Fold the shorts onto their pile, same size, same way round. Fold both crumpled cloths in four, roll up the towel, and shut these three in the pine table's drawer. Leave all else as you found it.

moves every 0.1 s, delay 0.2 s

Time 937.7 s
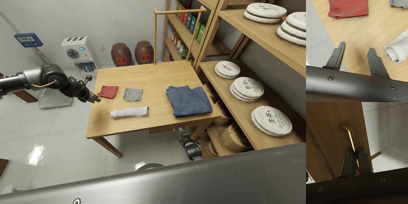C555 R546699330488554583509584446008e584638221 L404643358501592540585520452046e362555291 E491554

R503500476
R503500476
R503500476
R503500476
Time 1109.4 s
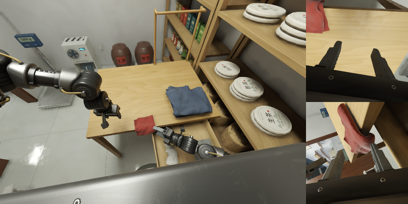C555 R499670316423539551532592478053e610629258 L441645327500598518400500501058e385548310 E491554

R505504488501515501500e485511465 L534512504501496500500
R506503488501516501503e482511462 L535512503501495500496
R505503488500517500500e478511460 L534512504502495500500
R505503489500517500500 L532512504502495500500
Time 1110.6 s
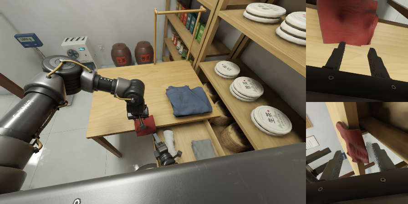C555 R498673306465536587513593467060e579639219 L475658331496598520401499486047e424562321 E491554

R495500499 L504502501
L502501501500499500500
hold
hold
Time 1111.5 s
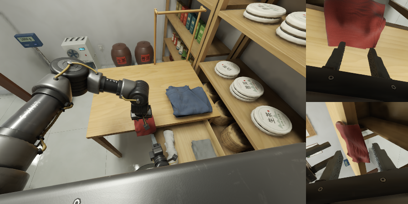C555 R495673305472536589510593466060e568639214 L479660331496598520401499485047e428564321 E491554

L506517501
L505517502
L503517501
L502517501
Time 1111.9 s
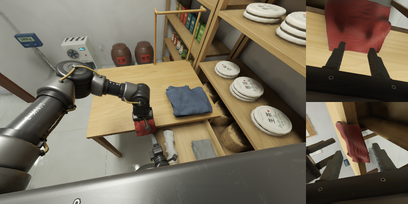C555 R495673305472536589510593466060e568639214 L481665331497598521401500485047e430567320 E491554

L501514501
L500511500
L500505500
hold
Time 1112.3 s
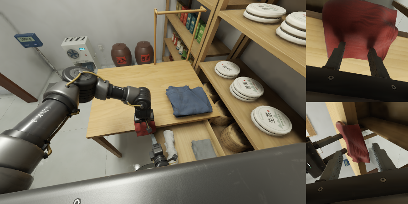C555 R495673305472536589510593466060e568639214 L482672332497598521401500485047e432572319 E491554

hold
hold
L500500500
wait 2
L500501500
hold
L500502500
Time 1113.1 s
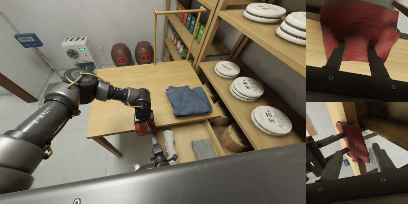C555 R495673305472536589510593466060e568639214 L482673332497598521401500485047e432573319 E491554

L500501500500501499497
hold
L500500500500500500500
hold
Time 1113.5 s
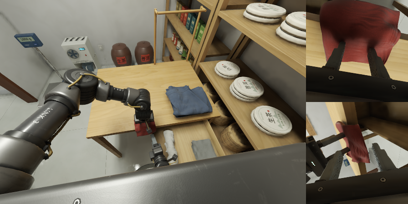C555 R495673305472536589510593466060e568639214 L482673332498598521401501486044e431573319 E491554

L500501500
hold
L499501501
L499501501
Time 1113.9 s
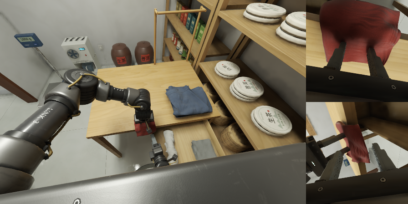C555 R495673305472536589510593466060e568639214 L482673332497598521401500485044e432573319 E491554

L500501500
hold
hold
L500500500
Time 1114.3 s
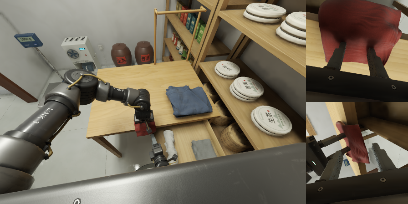C555 R495673305472536589510593466060e568639214 L482674332497598521401500485044e432574319 E491554

hold
hold
L500501500
hold
hold
hold
L500501500
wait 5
L500501501
L500501503500501500500
L499501505500503500500
L498500509500505500500
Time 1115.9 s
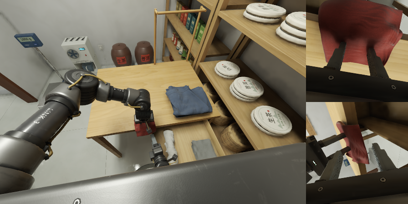C555 R495673305472536589510593466060e568639214 L482674332497598521401500485044e432574319 E491554

L497500514500507499500
L497500517500509499500
L497499518500510500500
L498498515500511500500
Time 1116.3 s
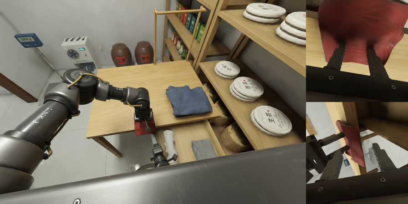C555 R495673305472536589510593466060e568639214 L481674335498598521400500491044e431573319 E491554

L499498512501512500500
L499499507501512500500
L500500505500512500500
L500500504500512500500
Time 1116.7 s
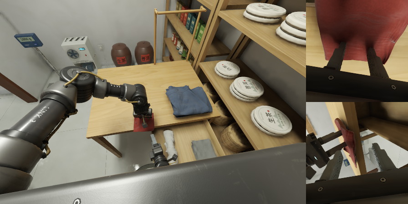C555 R495673305472536589510593466060e568639214 L480673341501598521400500505044e429571319 E491554

L500500504500512500500
L500500503500512500500
L500501503500511500500
L500501503500511500500
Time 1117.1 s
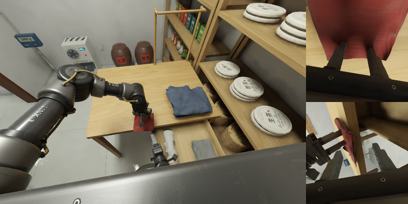C555 R495673305472536589510593466060e568639214 L480673343504598520402500521044e428570320 E491554

L501500502500512500500
L501500502500512499500
L501501501500512499500
L500501501500512500500
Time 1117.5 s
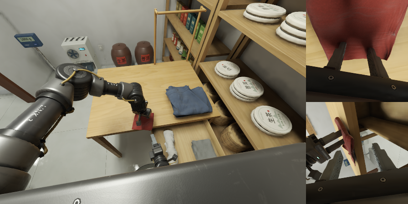C555 R495673305472536589510593466060e568639214 L480674344507598519406500535044e427569320 E491554

L501501501500512500500
L501501501500512500500
L501501501500512500500
L501500501500512500500
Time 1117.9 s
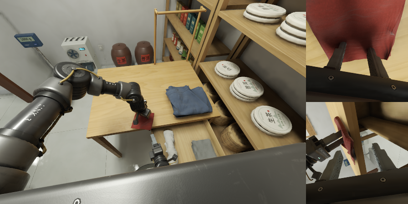C555 R495673305472536589510593466060e568639214 L481674344510598518413500550044e426568320 E491554

L501500501500511500500
L501501500500512500500
L501501499500512499500
L501501499500512499500
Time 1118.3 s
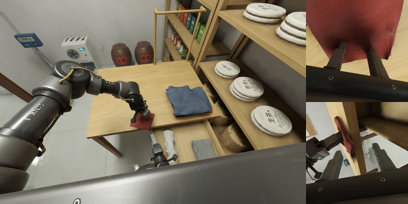C555 R495673305472536589510593466060e568639214 L481674345513598516423500564044e426566320 E491554

L501501499500511500500
L502501499500512500500
L502501499500512500500
L502501499500512500500
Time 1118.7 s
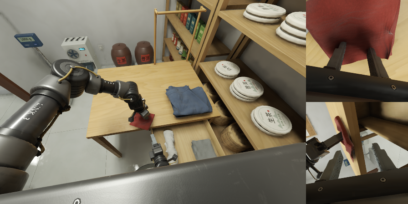C555 R495673305472536589510593466060e568639214 L481674344515598514432500574044e426566320 E491554

L502501499500512500500
L502501499500512500500
L503500498499512499500
L503501498499512499500
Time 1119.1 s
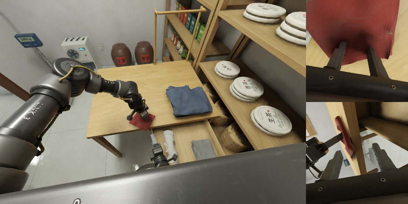C555 R495673305472536589510593466060e568639214 L482674344517598512445499583044e426564320 E491554

L502501498500512500500
L502501497500512500500
L503501497500511500500
L504501497499511500500
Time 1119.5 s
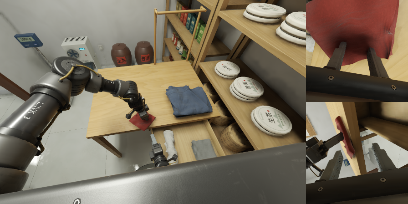C555 R495673305472536589510593466060e568639214 L483674343519598509460499592044e427563321 E491554

L504501496500512500500
L504501494500511500500
L504501491500510500500
L505500489499508500500
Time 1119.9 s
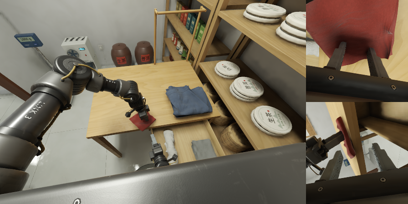C555 R495673305472536589510593466060e568639214 L484674342520598506473499596044e428563321 E491554

L505500487499507500500
L505501488499505499500
L503501491
L501501496500501500500
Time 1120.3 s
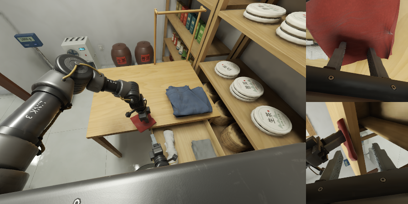C555 R495673305472536589510593466060e568639214 L485674338520598504484500599044e430562321 E491554

hold
hold
hold
L500501499499501500500
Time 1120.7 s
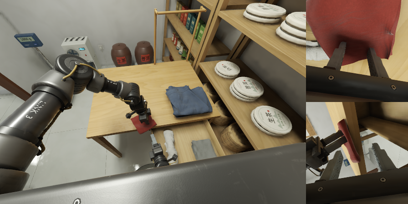C555 R495673305472536589510593466060e568639214 L486674336521598503487499599044e430562321 E491554

L500501499499502500500
L501501499499503500500
L501501499500505500500
L502501499500506500500
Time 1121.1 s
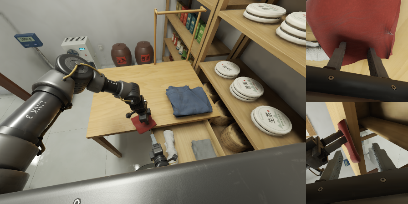C555 R495673305472536589510593466060e568639214 L486674336521598503489500599044e430562321 E491554

L502501499499508500500
L502501499499508500500
L502501499499509500500
L502501498499508500500
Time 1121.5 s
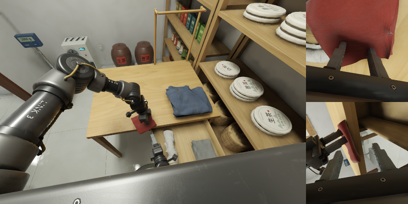C555 R495673305472536589510593466060e568639214 L487674336521598500499500600044e431561321 E491554

L503501498499508500500
L503501498500508500500
L503501498500509500500
L502501497500509500500
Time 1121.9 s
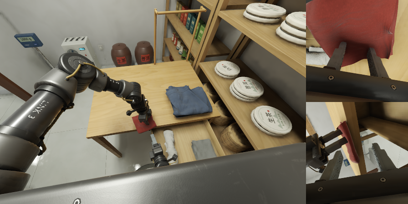C555 R495673305472536589510593466060e568639214 L487674335520598498508501600044e433561321 E491554

L502501497499508500500
L502501497499507500500
L502501498500506500500
L502501499500505500500
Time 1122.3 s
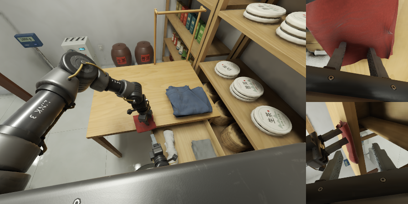C555 R495673305472536589510593466060e568639214 L488674334520598496519500598044e434560321 E491554

L502501499
L501500500499502500500
hold
L500501500
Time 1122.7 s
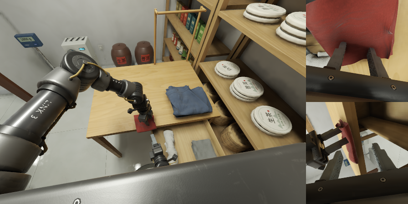C555 R495673305472536589510593466060e568639214 L489674334520598495524500597044e436560321 E491554

hold
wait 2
L500496500
L499490500500499499500e491496501
R499500500500501499500 L498482500e484493501
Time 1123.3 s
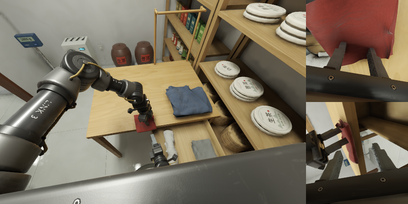C555 R495673305472536589510593466060e568639214 L489674334520598494525501597044e436559321 E491554

R498500501 L495477499500498500505e480493501
R497500501501501500500 L491473498500496500500e476491501
R497500501501501500500 L485473498500493501509e470490499
R496500502501501500500 L478475498500491501500
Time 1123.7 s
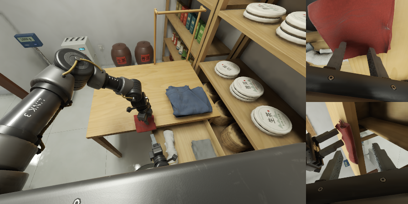C555 R495673305473536589511593465060e567639214 L488668334520598495524500597044e431557321 E491554

R494499503501501500500 L472477497500490501514
R494500504501501500500 L465480495500490501500
R494500503501502501497 L461482493500490501505
R494500504501502501497 L458483493500489501500
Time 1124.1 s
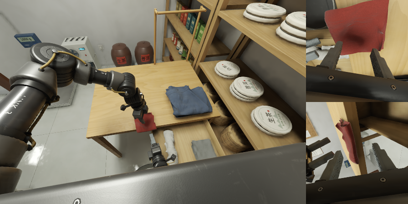C555 R493673306475535590510594467060e564639214 L479658332520598498512500599058e416551320 E491554

R494500504 L458484493500489501504
R495500505501501500500 L459486494500490502500
R495501504501501500500 L461487494499491502500
R496501504501501500500 L462487495499492502500
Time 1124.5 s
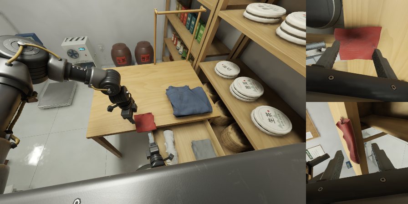C555 R491673307476533591508594468057e561640215 L466652330519598500499500600067e404547318 E491554

R496500504501501500500 L463487494500492501505e468485485
R497500504 L462487494500492501500e466489483
R496500504501501500500 L463488494500493501503e464496481
R497500504 L462488494499493501500e464498479
